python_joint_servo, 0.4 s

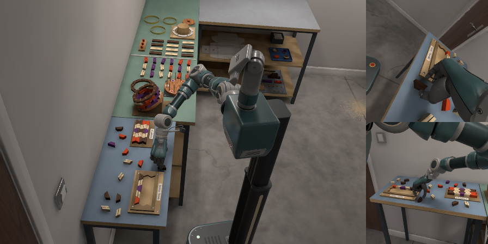R joints 16 71 -51 117 84 -38 -45, 356 -181 39, 2 3 -100, 30 95 3, 19, tips 16 23 125, 15 71 125, 7 43 74, -10 40 66, -22 39 60. Torso joints 826. Base. Camera 570 1023 1433, -18 -72 -67, -98 20 5
arm.servo_j([0.279, 1.239, -0.891, 2.042, 1.465, -0.669, -0.793])
arm.gripper.move(0.019)
arm.move_thumb(0.016, 0.023, 0.125)
arm.move_index(0.015, 0.071, 0.125)
arm.move_middle(0.007, 0.043, 0.074)
arm.move_ring(-0.010, 0.040, 0.066)
arm.move_little(-0.022, 0.039, 0.060)
torso.move(0.826)
base.move(0.000, 0.000, 0.000)

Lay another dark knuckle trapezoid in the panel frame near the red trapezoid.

arm.servo_j([0.273, 1.228, -0.896, 2.028, 1.458, -0.667, -0.806])
arm.gripper.move(0.014)
arm.move_thumb(0.015, 0.029, 0.125)
arm.move_index(0.015, 0.067, 0.125)
arm.move_middle(0.006, 0.043, 0.074)
arm.move_little(-0.021, 0.039, 0.060)
